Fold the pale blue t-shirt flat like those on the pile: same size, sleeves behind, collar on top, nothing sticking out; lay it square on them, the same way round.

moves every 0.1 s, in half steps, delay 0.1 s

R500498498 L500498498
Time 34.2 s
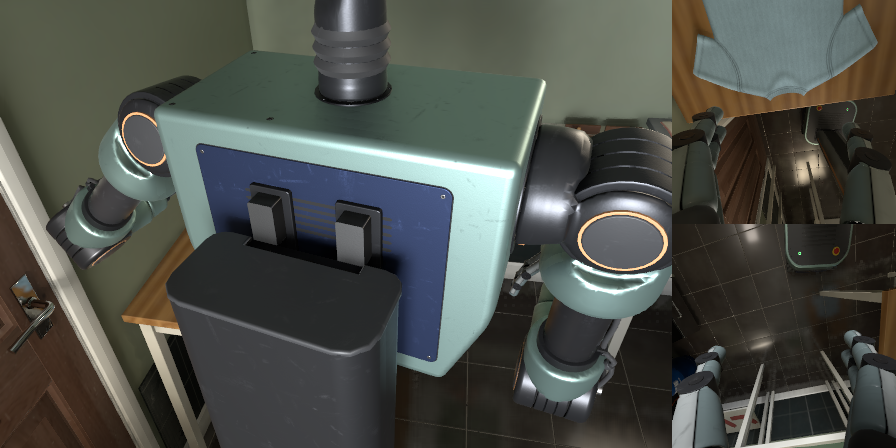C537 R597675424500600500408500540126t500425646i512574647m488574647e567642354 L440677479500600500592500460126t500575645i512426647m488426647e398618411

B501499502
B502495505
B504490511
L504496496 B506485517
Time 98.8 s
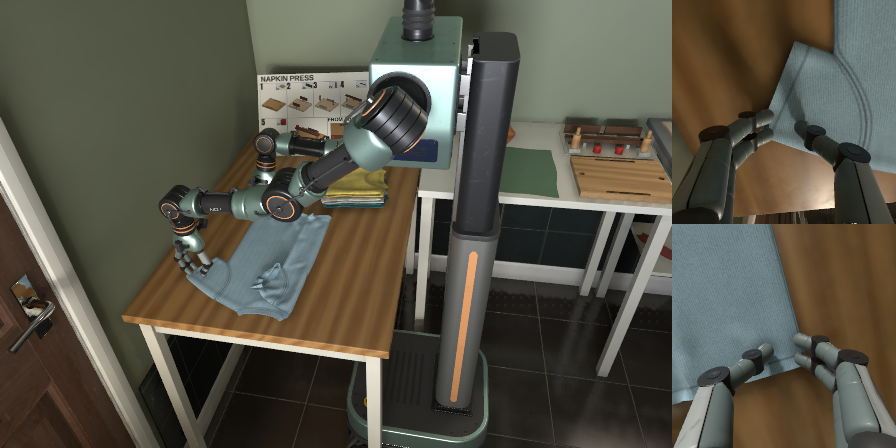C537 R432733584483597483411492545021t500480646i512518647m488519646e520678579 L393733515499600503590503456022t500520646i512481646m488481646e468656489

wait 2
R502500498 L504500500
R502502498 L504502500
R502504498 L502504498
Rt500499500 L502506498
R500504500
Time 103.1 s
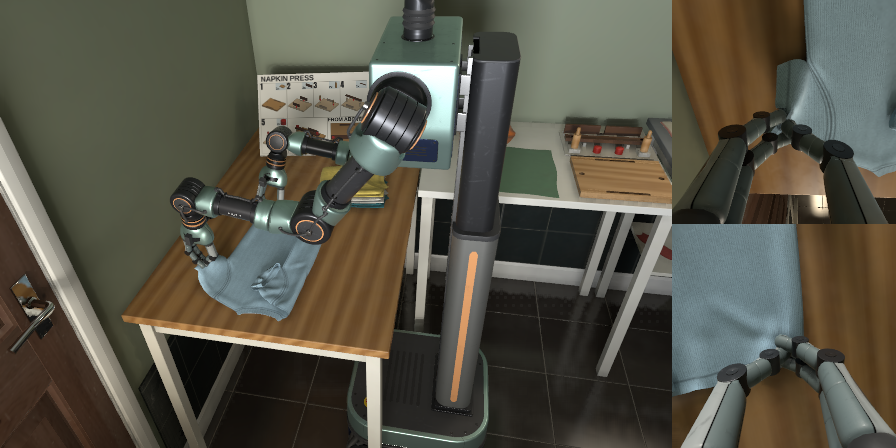C537 R436730582474595481408481534000t500499643i512498645m488500643e529681577 L401722513491599513592514464000t500506645i512494648m488504643e484670485

R512490497501492510500m500494497 L533474492508496505500
R512488497501492510500 L535474490508496505500
R512490497501492508500t500508496i500495497m500496499 L535476490507494507500
R512492497499490508500 L537480490507494507500
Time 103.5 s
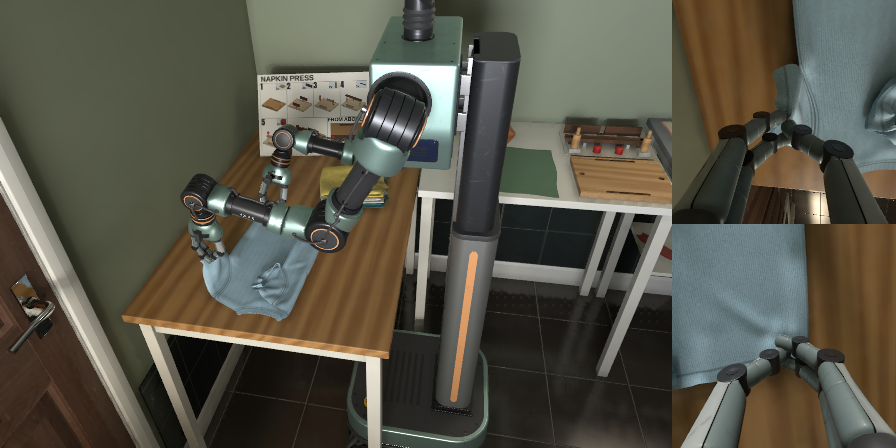C537 R438727581468593480407474527000t500499643i512498645m488500644e535682576 L408716511486597519593520469000t500505645i512494648m488504643e494676482

R514494498499490508500t500506497i500497498m500498499 L539482490508494505500
R514492498501492510500t500500499i500501500m500502501 L541484490508494505500
R514492498501492510500t500496501i500504501m500505502 L543486491507494507500
R514494498501492508500t500497501 L545488489507496507500
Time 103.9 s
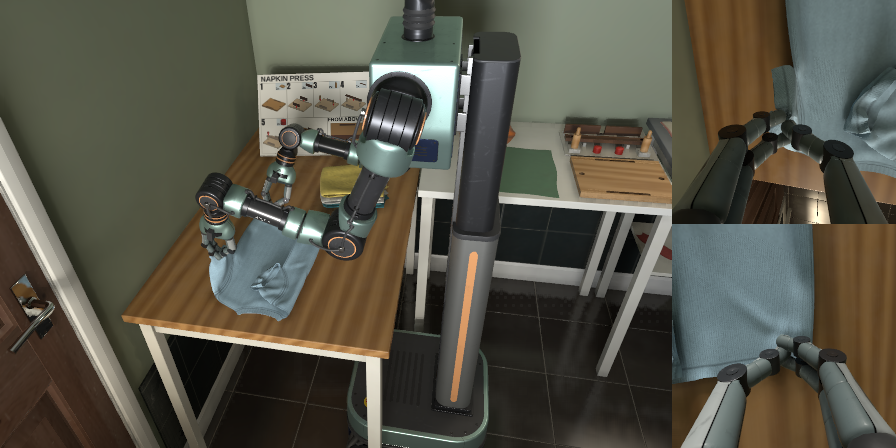C537 R440726581464591478408469522000t500499643i512500645m488501645e538682577 L415713510481595523593525473000t500505645i512494648m488504643e501679481

R516496498501492508500 L545490489508496505500
R514496498501492508500t500498500m500504501 L541492490508496505500
L527496495
R504498498500498502500t500497500i500503501
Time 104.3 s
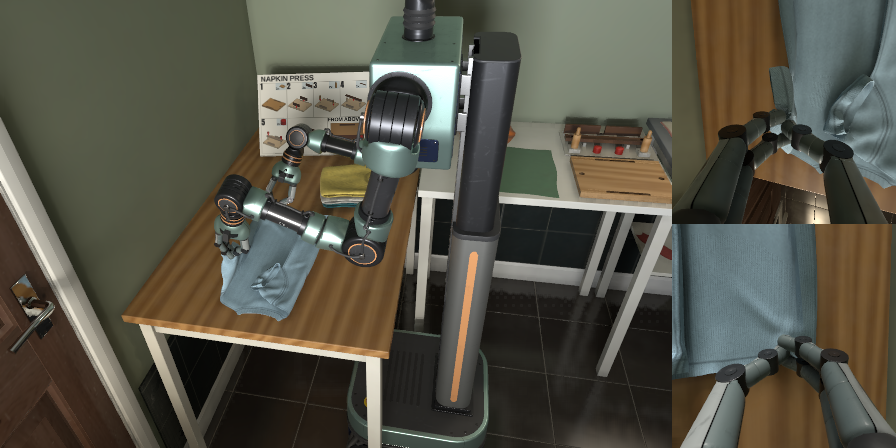C537 R443725580460589476408463517000t500498643i512501645m488502645e543683577 L424711508476593527593530478000t500505645i512494648m488504643e512682478

L502498500500500500500
Rt500497501m500505502
Rt500497501i500504502
Rt500496501
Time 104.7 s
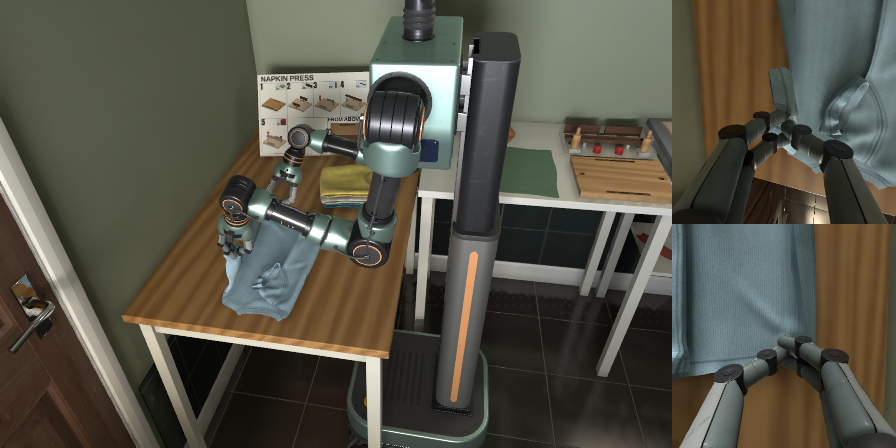C537 R443725580460588476409463516000t500497642i512501645m488502644e544683577 L425711507475593528593531478000t500505645i512494648m488504643e513682478

Ri500505502
Rm500505502
hold
Rm500501500
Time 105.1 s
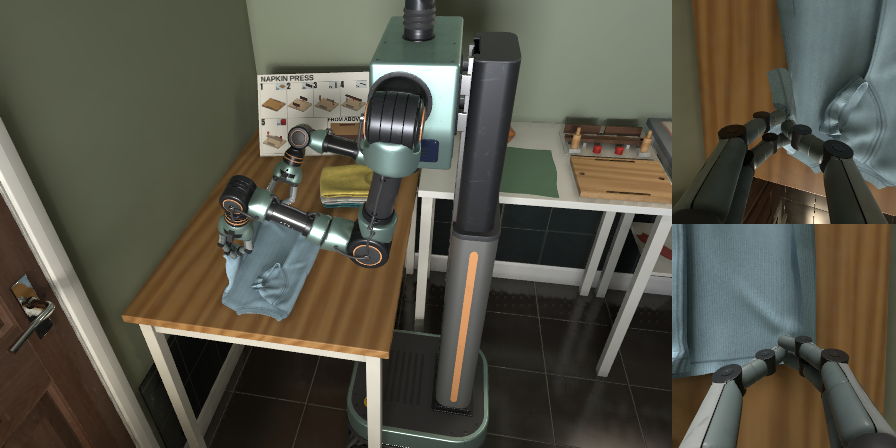C537 R443725580460588476409463516000t500495643i512503646m488506646e544683577 L425711507476593528593531478000t500505645i512494648m488504643e513682478

Rt500503498i500498499m500496498
Rt500510495i500492496m500490496
Rt500514493i500488494m500488495
Rt500511495i500491495m500491496
